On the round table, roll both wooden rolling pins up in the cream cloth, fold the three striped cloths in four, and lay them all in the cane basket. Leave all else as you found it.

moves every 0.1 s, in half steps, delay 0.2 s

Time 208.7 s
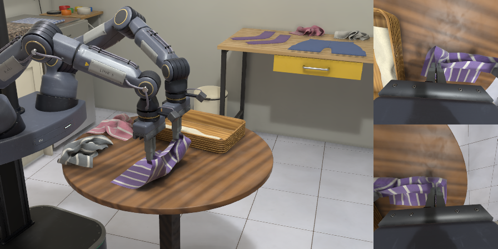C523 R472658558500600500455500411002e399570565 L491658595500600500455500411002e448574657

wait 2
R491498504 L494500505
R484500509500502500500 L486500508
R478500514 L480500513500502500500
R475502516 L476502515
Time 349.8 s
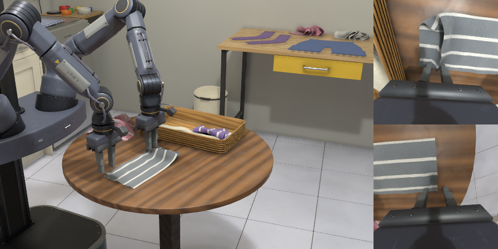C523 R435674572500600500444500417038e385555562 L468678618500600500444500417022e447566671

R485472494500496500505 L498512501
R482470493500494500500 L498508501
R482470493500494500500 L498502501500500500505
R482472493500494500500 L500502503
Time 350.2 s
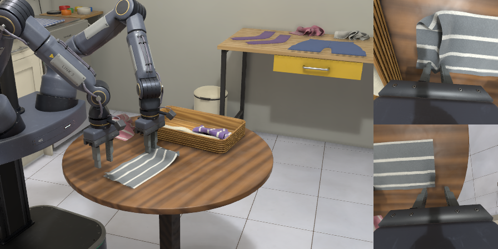C523 R433668571500600500445500416043e380552562 L467681618500600500444500417022e448567670

R481474492500492500503 L499502506500500500510
R481474492500492500500 L500502507
R482476493500494500500 L502502509500500500515
R485478494500494500500 L500502510
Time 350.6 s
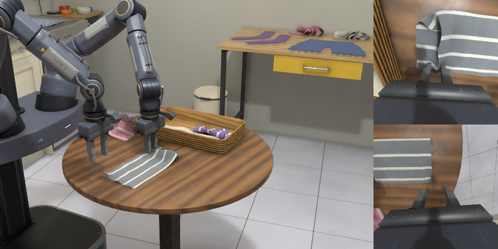C523 R430663569500600500449500414046e374549560 L467681618500600499444499417022e448567670

R486480495500494500503 L500502510500500500505
R489486496500496500500 L500502510
R490488497 L502502509502500499506
L502502509
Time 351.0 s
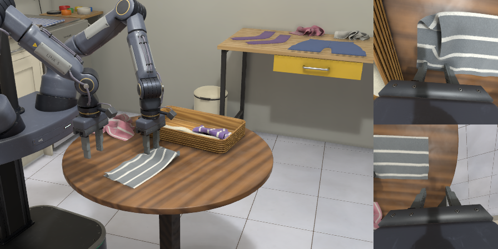C523 R427658568500600500453500411049e369546560 L468681619500600499444499417042e448567671

L499502508500500500505
L500502510
L499502508
hold
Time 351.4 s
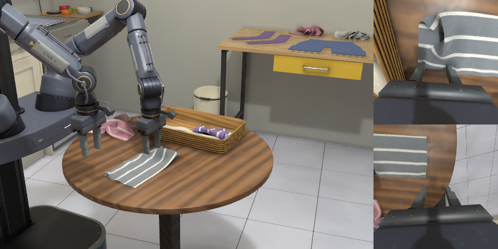C523 R426657567500600500454500411049e368545559 L468681620500600499444500417052e448567672

hold
hold
L500490503
L500478500500500500503
L500468497
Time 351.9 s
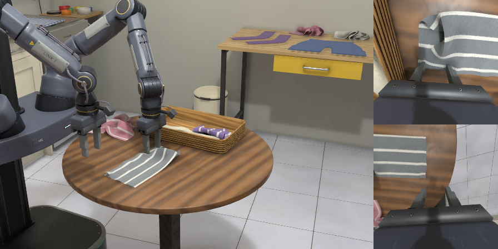C523 R426657567500600500454500411049e368545560 L468681621500600499444499417052e448567672

L498466494500500500505
L498472487
L497478480500500500503
L496484471e502506486
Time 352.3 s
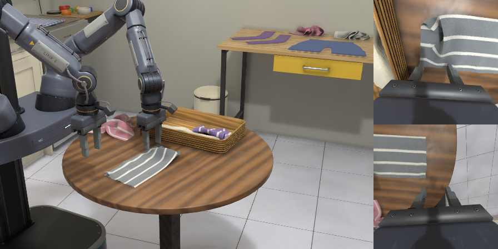C523 R426657567500600500454500411049e368545560 L468676621500600499444499417058e446564674

L495486464e503508480
L495488456e502510473
L494488452500500500505e500510467
L492492453e500512467
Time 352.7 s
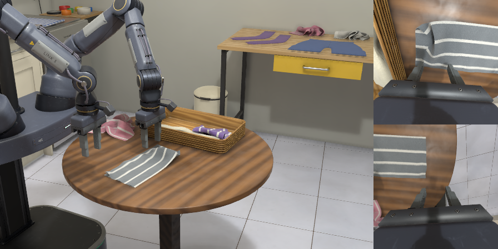C523 R426657567500600500454500411049e368545560 L468673615500600499444499417061e446564671

L492494456e500514467
L494500459e502516469
L493506458e502518466
L492512459e504520465
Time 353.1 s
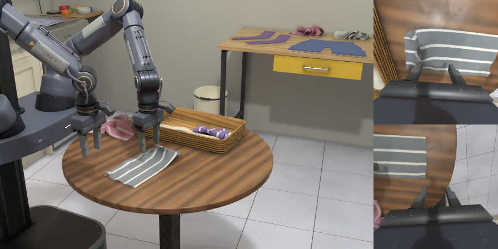C523 R426657567500600500454500411049e368545560 L467671605499600500444499417066e446566665

L491516462499500498503e502522466
L493518468
L496518478
L497520490
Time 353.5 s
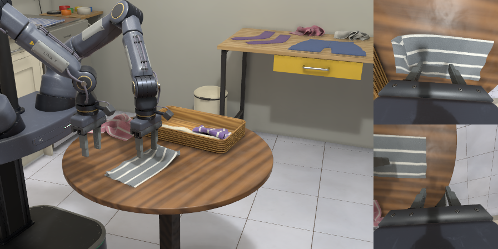C523 R426657567500600500454500411049e368545560 L465673596500600500444499417066e446570658

L498520497500500500500
L497522500
L500520500
L500518500
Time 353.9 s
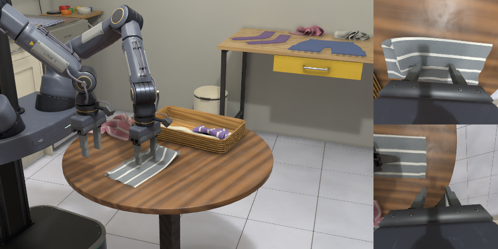C523 R426657567500600500454500411049e368545560 L465678593500600499444499417069e446573654

L498514501
hold
hold
hold
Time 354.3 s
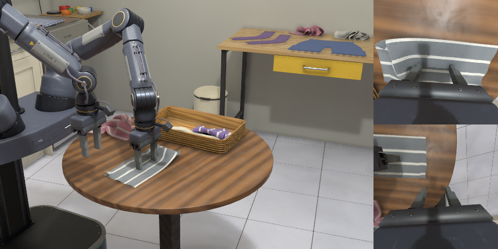C523 R426657567500600500454500411049e368545560 L465681593500600499444499417069e447575653

L498504501500500500495
hold
hold
hold
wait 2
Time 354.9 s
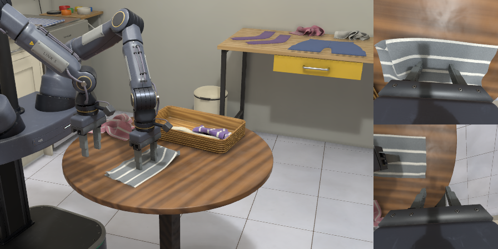C523 R426657567500600500454500411049e368545560 L465681593500600499444500417064e447575653

L498504501500500500494
hold
hold
hold
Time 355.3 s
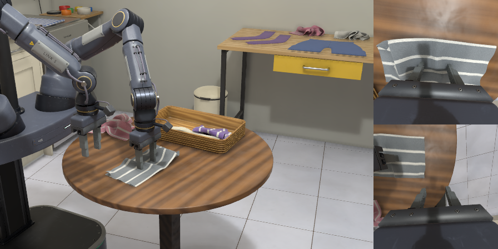C523 R426657567500600500454500411049e368545560 L465681593500600499444500417058e447575653

L498504504500500500495
hold
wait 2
L498504501500500500495
hold
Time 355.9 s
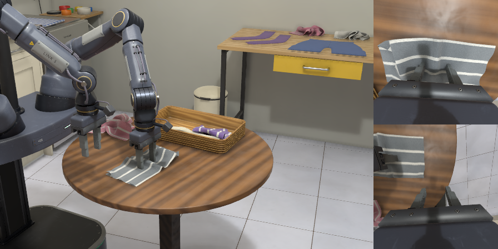C523 R426657567500600500454500411049e368545560 L465681593500600499444500417053e447575653

hold
hold
L500504503500500500494
hold
hold
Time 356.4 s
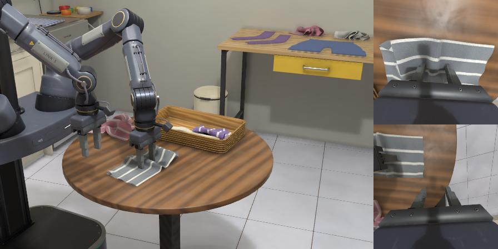C523 R426657567500600500454500411049e368545560 L465681593500600499444500417048e447575653

hold
L498504504500500500496
hold
hold
hold
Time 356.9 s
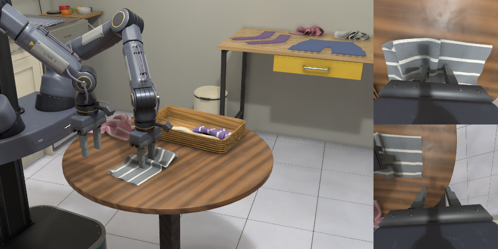C523 R426657567500600500454500411049e368545560 L465681593500600499444500417039e447575653

L498504501500500500494
hold
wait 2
L497504502500500500495
hold
